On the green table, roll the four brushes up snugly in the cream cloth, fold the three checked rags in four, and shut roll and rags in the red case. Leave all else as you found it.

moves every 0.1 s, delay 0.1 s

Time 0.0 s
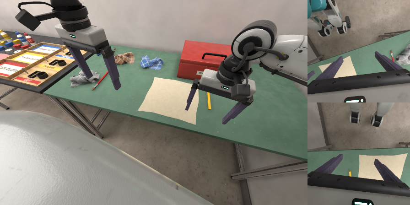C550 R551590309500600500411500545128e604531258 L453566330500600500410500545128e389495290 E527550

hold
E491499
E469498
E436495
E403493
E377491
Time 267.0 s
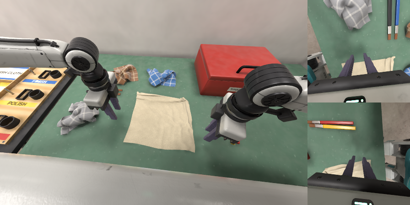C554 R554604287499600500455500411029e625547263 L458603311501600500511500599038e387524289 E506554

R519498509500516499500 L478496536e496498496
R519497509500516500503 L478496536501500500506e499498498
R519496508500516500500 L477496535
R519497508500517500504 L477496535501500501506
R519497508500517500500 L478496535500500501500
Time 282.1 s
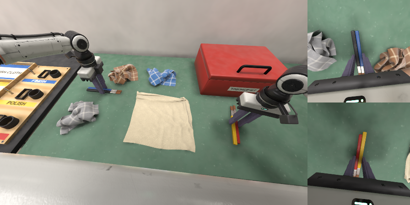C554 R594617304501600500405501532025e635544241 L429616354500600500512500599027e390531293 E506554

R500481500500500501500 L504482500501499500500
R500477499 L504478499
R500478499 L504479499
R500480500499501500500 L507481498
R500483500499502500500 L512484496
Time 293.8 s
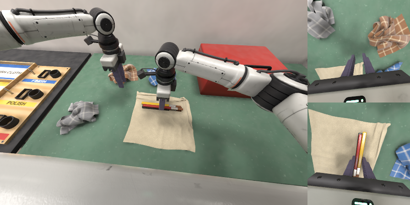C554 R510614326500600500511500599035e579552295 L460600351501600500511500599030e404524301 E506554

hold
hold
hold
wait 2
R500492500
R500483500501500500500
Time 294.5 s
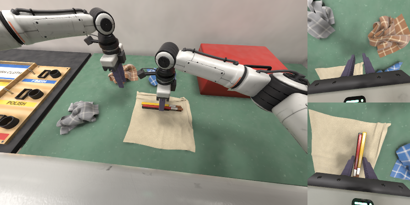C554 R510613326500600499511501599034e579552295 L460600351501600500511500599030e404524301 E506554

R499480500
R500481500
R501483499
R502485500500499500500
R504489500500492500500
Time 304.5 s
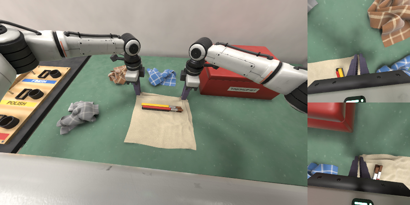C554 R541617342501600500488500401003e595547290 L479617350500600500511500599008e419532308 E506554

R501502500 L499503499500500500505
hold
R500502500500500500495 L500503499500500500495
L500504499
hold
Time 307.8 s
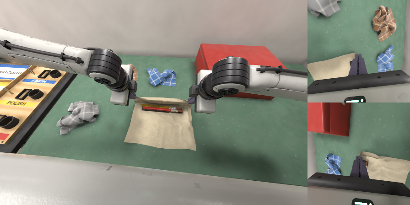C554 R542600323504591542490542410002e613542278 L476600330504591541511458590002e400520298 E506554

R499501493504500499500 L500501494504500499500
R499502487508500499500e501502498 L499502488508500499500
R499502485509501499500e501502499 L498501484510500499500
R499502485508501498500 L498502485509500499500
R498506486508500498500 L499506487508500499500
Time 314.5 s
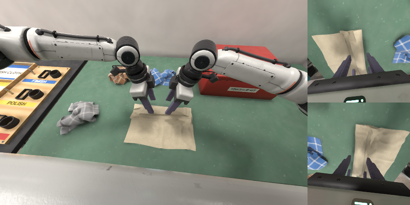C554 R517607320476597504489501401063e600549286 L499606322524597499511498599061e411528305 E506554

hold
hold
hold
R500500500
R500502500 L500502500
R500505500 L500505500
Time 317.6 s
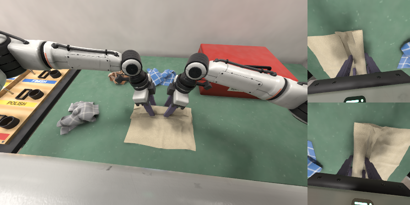C554 R516616320476597502488499401047e600553286 L500616322524597498511499599049e412533306 E506554

R500500500500500500497 L500500500
L500500500500500500497
R500500500500500500497
hold
hold
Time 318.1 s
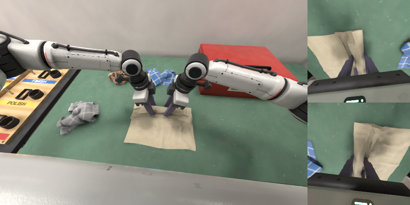C554 R516616320476597502488499401041e600553286 L500616322524597498511499599043e412533306 E506554

hold
hold
hold
R500500500500500500503
R500500500500500500497 L500500500500500500497
L500500500500500500496
L500500500500500500509
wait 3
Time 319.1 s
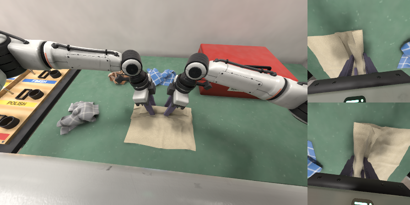C554 R516616320476597502488499401038e600553286 L500616322524597498511499599039e412533306 E506554

L500500500500500500497
L500500500500500500497
hold
hold
hold
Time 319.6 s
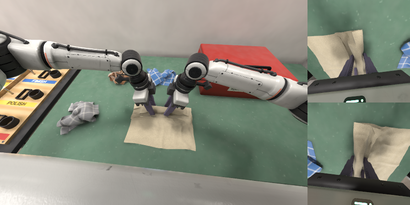C554 R516616320476597502488499401038e600553286 L500616322524597498511499599036e412533306 E506554

L500500500500500500497
hold
hold
hold
hold
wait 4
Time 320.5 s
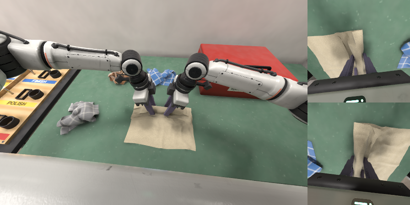C554 R516616320476597502488499401038e600553286 L500616322524597498511499599036e412533306 E506554

hold
hold
hold
hold
hold
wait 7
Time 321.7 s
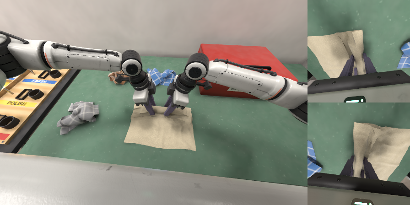C554 R516616320476597502488499401038e600553286 L500616322524597498511499599036e412533306 E506554

hold
hold
hold
hold
hold
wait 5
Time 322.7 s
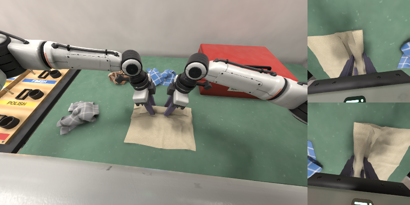C554 R516616320476597502488499401038e600553286 L500616322524597498511499599036e412533306 E506554

hold
hold
hold
hold
hold
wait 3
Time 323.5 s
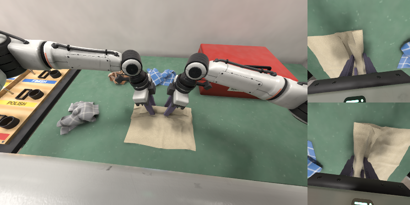C554 R516616320476597502488499401038e600553286 L500616322524597498511499599036e412533306 E506554

hold
hold
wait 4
R500500500500500500497 L500500500500500500497
R500500500500500500496 L500500500500500500496
R500500500500500500509 L500500500500500500509
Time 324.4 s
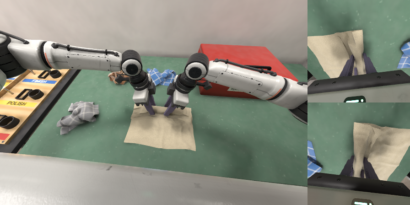C554 R516616320476597502488499401038e600553286 L500616322524597498511499599036e412533306 E506554

hold
hold
R500500500500500500497
hold
hold
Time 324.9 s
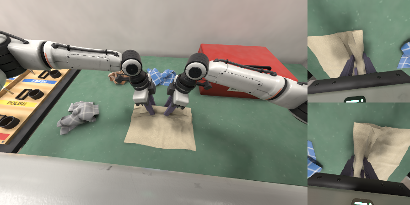C554 R516616320476597502488499401037e600553286 L500616322524597498511499599035e412533306 E506554

R500500500500500500496
R500500500500500500509
hold
hold
R500500500500500500497 L500500500500500500497
L500500500500500500509
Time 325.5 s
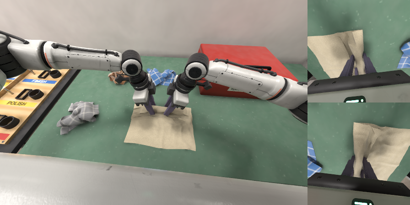C554 R516616320476597502488499401034e600553286 L500616322524597498511499599035e412533306 E506554

R500500500500500500497
hold
hold
L500500500500500500497
R500500500500500500497 L500500500500500500496
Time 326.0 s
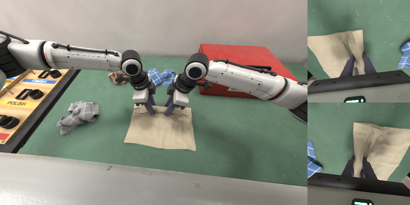C554 R516616320476597502488499401033e600553286 L500616322524597498511499599034e412533306 E506554

L500500500500500500509
R500500500500500500509
hold
hold
hold
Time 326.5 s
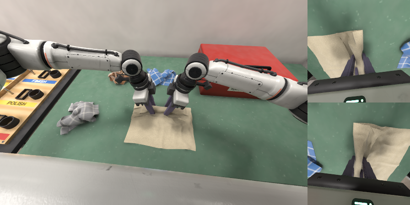C554 R516615320476597502488499401030e600553286 L500615322524597498511499599032e412533306 E506554

R500500500500500500497 L500500500500500500497
hold
L500500500500500500496
R500500500500500500496 L500500500500500500509
hold
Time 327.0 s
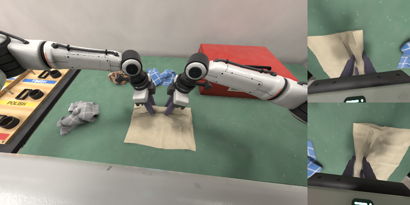C554 R516615320476597502488499401029e600553286 L500616322524597498511499599029e412533306 E506554

hold
L500500500499500500497
hold
L500500500500500500497
hold
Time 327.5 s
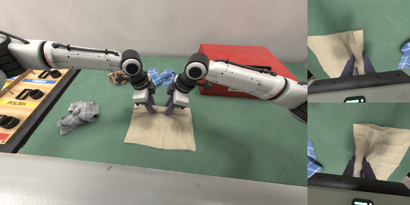C554 R516615320476597502488499401029e600553286 L500615322524597497511500599028e412533306 E506554

L500500499500500500497
hold
hold
hold
hold
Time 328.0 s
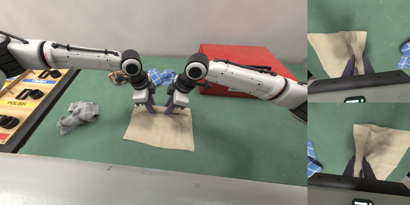C554 R516615320476597502488499401029e600553286 L500615322524597498510499599028e412533306 E506554

hold
L500501500500501500496
L500501500500501500509
hold
hold
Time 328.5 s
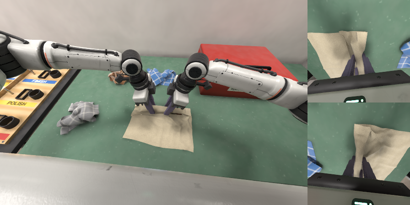C554 R516615320476597502488499401028e600553286 L500615322524597498511499599028e412533306 E506554

hold
hold
hold
hold
hold
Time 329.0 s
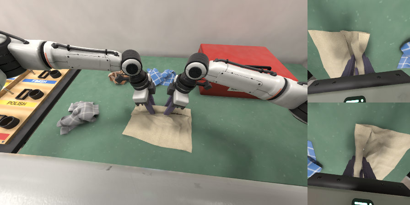C554 R516615320476597502488499401029e600553286 L500615322524597498511499599028e412533306 E506554

hold
hold
hold
hold
hold
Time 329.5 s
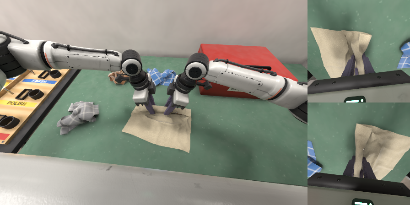C554 R516615320476597502488499401029e600553286 L500615322524597498511499599028e412533306 E506554

hold
hold
hold
hold
hold
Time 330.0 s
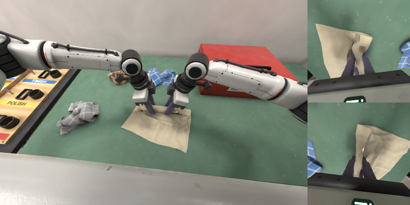C554 R516615320476597502488499401029e600553286 L500615322524597498511499599028e412533306 E506554

hold
hold
hold
hold
hold
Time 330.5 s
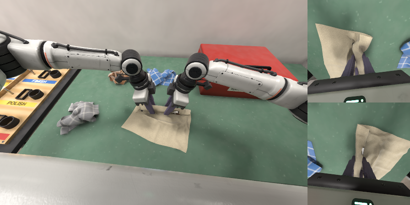C554 R516615320476597502488499401029e600553286 L500615322524597498511499599028e412533306 E506554

hold
hold
L501500499
hold
L501500500500500500500
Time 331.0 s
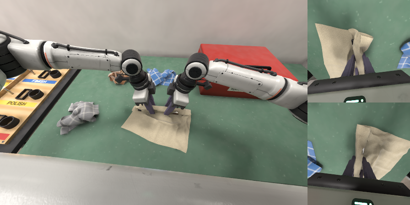C554 R516615320476597502488499401029e600553286 L500615322524597498511500599029e412533306 E506554

hold
hold
hold
hold
hold
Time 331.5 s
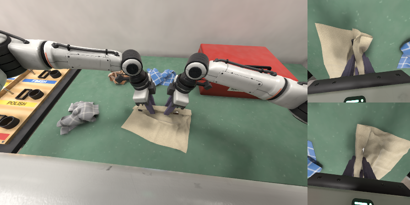C554 R516615320476597502488499401029e600553286 L500615322524597498511499599029e412533306 E506554

hold
hold
hold
hold
hold
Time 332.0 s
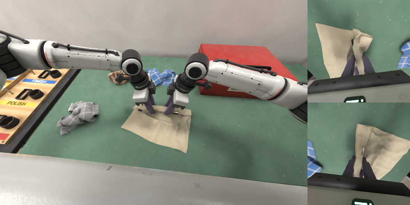C554 R516615320476597502488499401029e600553286 L500615322524597498511500599029e412533306 E506554

hold
hold
L500501499500500500509
hold
hold
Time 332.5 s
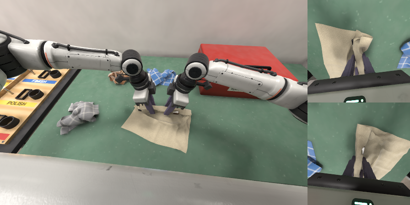C554 R516616320476597502488499401029e600553286 L500615322524597498511499599029e412533306 E506554

L500500500
hold
hold
hold
hold
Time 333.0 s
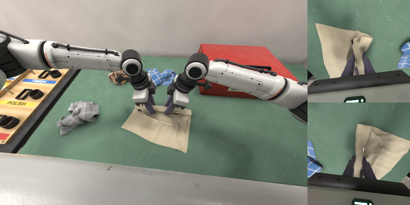C554 R516615320476597502488499401029e600553286 L500615322524597498511499599030e412533306 E506554

hold
hold
hold
hold
hold
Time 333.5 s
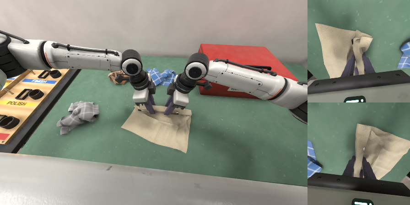C554 R516615320476597502488499401029e600553286 L500615322524597498511499599029e412533306 E506554

hold
hold
hold
hold
hold
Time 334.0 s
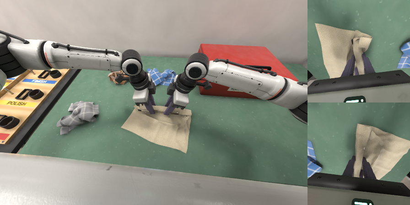C554 R516615320476597502488499401029e600553286 L500615322524597498511499599029e412533306 E506554

hold
hold
hold
hold
hold
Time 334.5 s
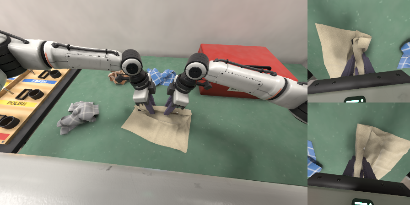C554 R516615320476597502488499401029e600553286 L500615322524597497511500599030e412533306 E506554

hold
hold
hold
L500500500500500500500
hold
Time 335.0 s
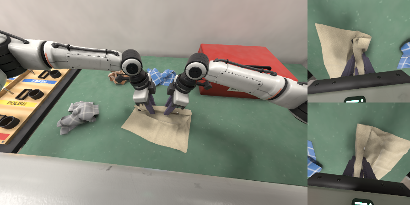C554 R516615320476597502488499401029e600553286 L500615322524597498511499599029e412533306 E506554

hold
hold
hold
R500500500500500500511 L500500500500500500510
hold
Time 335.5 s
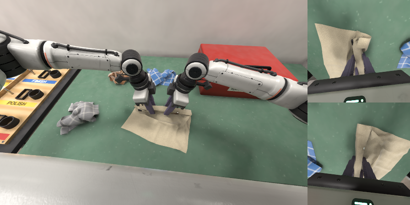C554 R516615320476597502488499401029e600553286 L500615322524597498511499599030e412533306 E506554

hold
hold
hold
hold
hold
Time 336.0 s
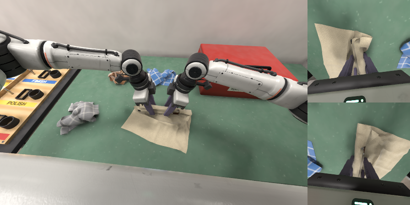C554 R516615320476597502488499401040e600553286 L500615322524597498511499599039e412533306 E506554

hold
hold
hold
hold
hold
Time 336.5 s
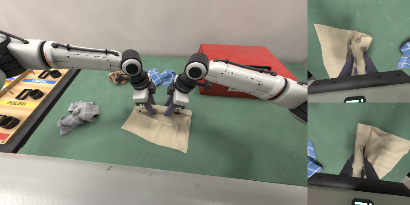C554 R516615320476597502488499401040e600553286 L500615322524597498511499599039e412533306 E506554

hold
hold
hold
R500498501501500500510 L500498499499501500511
R500496501501500500513 L500496499499501500512
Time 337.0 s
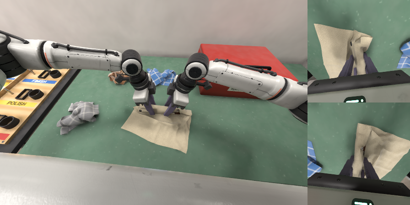C554 R516615320476597502488499401040e600553286 L500615322524597498511499599039e412533306 E506554

R500493501 L500493500
R500491501500500500517 L500491500499500500513
R500489501 L500489500
R500489501500500500503 L500488500500500500500
R499489502 L498488499
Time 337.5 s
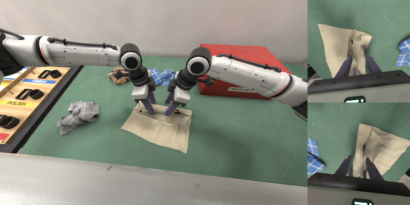C554 R516611321476597503488500401060e600551286 L500611322524597496512501599052e412532306 E506554

R498491502 L494490496
R498493502 L488493493500503502497
R497495502 L482495490501506503493
R495496502 L478497487501507503500
R493498502500500500503 L475499485501507504490
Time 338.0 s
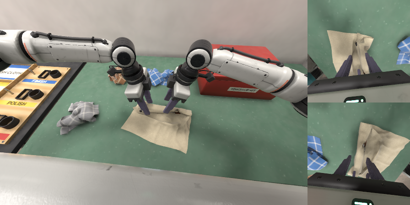C554 R515607322476597503488500401060e598549287 L494606318521598497517500598052e408529304 E506554

R491499502 L474500484500508504500e484493491
R490500502 L475499485500508504496
R489500502 L475498485501507504500
R488500501500500500503 L474499485501507504496
R487500501 L476501486500507504500
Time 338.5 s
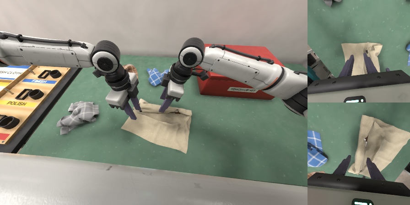C554 R509606323476597503488500401063e594549290 L480606310514599496531499595034e398526298 E506554

R487501502 L479503488500507504500
R488501502 L484506491500505503500
R487500502 L489509493500503502497
R487500502 L493512494500503502500
R487501502 L495514496501502501500
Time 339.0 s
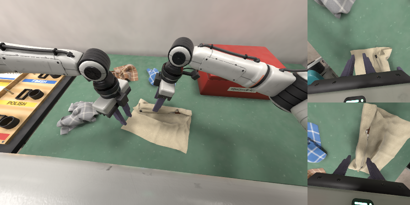C554 R502606324476597503488500401063e588549293 L471609304508600495540501592031e392527294 E506554

R488501502 L496515497501502501500
R488500501 L496513497501502501500
R492500501 L498508498
hold
L500500500500500501500
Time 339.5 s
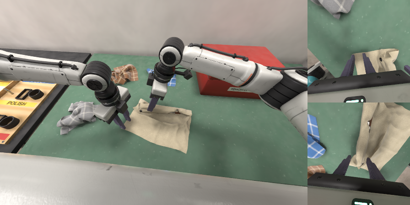C554 R497607325476597503488500401063e582549294 L469615303507600497543500590031e392530294 E506554

hold
hold
hold
R500502500 L500500501
R500504500 L500501501
R500506500
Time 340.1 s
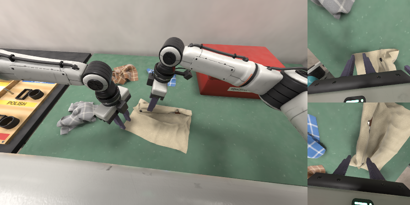C554 R497607325476597503488500401063e582550294 L469615303506600497543500590031e392530294 E506554

R500506500 L500501501
R500506500 L501501501
R500505500500499500500 L501501501
R500505500 L500501501
R500506500 L500501501
